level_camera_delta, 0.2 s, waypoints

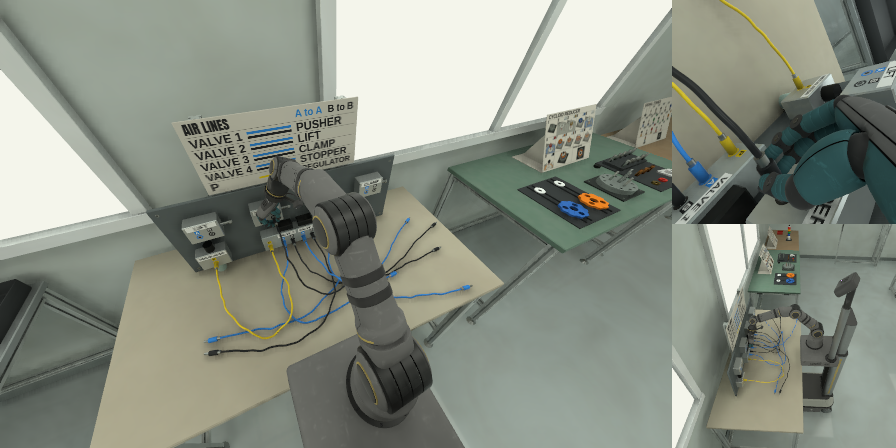R -207 536 531, 10 94 34, -88 24 -42, 8, tips 12 28 104, 21 50 105, 5 49 105. Base. Camera 759, 0 72 69, 100 0 0

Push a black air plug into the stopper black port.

R499500507500498500492t502529486i497486494m499487493 B500500500
